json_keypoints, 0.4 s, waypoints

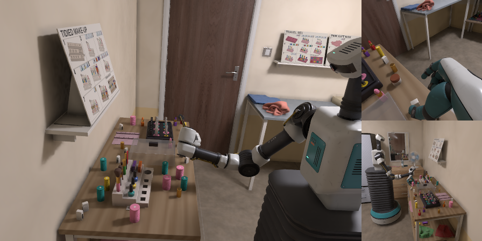R 463 -515 110, 36 -60 -72, -86 -52 0, 42, tips 15 8 124, 15 85 125, 7 44 74, -10 40 66, -21 39 60. Base. Camera 568 709 751, -5 -92 -39, -100 2 8
{"arm": {"points": [420.2, -443.4, 196.1, 489.7, -499.4, 110.1, 436.7, -531.4, 110.3], "thumb": [14.7, 7.8, 123.9], "index": [14.7, 85.5, 125.2], "middle": [6.6, 43.9, 74.2], "ring": [-9.8, 40.4, 66.1], "little": [-21.5, 39.0, 59.8]}, "base": [0.0, 0.0, 0.000]}

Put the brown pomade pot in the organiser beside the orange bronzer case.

{"arm": {"points": [421.3, -477.9, 203.5, 486.3, -524.3, 110.1, 443.8, -556.1, 111.5], "thumb": [14.7, 13.8, 123.9], "index": [14.7, 79.5, 125.2], "middle": [6.7, 44.0, 73.6], "ring": [-9.9, 40.4, 65.7], "little": [-21.4, 39.1, 59.5]}, "base": [-0.4, -0.7, 0.001]}
